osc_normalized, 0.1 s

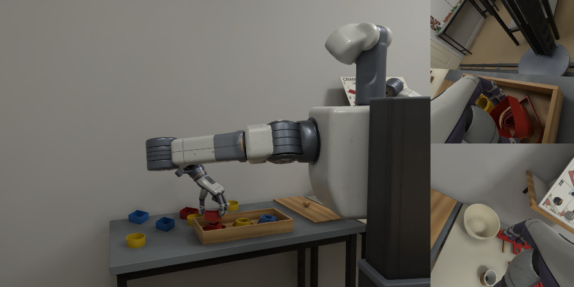R 557 -285 1141, 0 0 -100, 100 0 0, 96, tips 15 -12 123, 21 106 124, 4 106 125, -13 107 122, -28 104 102. L 424 395 889, 3 -2 -100, 48 88 0, 59, tips 15 -5 124, 23 -79 125, 6 -79 125, -10 -42 56, -22 -42 51. Base. Camera -766 446 1281, 99 -5 -11, -6 -100 -3

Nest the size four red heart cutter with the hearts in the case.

[0.000, 0.000, 0.000, 0.000, 0.000, 0.000, -1.00, 0.000, 0.000, 0.000, 0.000, 0.000, 0.000, 0.000, 0.000, 0.000, 0.000, 0.000, 0.000, 0.000, 0.000, 0.000, -0.007, 0.000, 0.001, -0.030, -0.069, -0.002, 0.08, 0.000, 0.000, 0.000, 0.000, 0.000, 0.000, 0.000, 0.000, 0.000, 0.000, 0.000, 0.000, 0.000, 0.000, 0.000, 0.000, 0.000, 0.000]
